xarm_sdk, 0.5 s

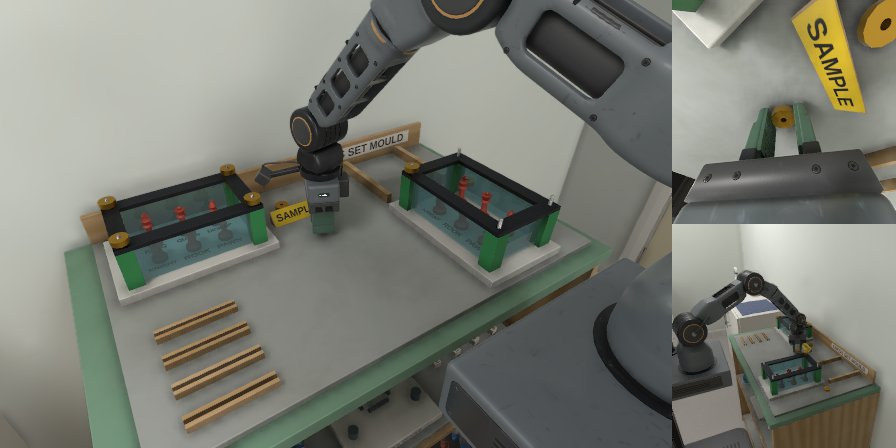R 583 108 34, 0 0 -100, 92 -39 0, 26. Base. Camera 11 418 495, 70 -41 -58, -52 -85 -1
arm.set_servo_cartesian([583.3, 108.4, 34.1, 179.9, -0.3, 66.9])
arm.set_gripper_position(231)
base.move(0.0, 0.0, 0.0)

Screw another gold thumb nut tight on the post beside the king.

arm.set_servo_cartesian([577.4, 63.5, 112.0, 179.6, -0.4, 82.6])
arm.set_gripper_position(0)
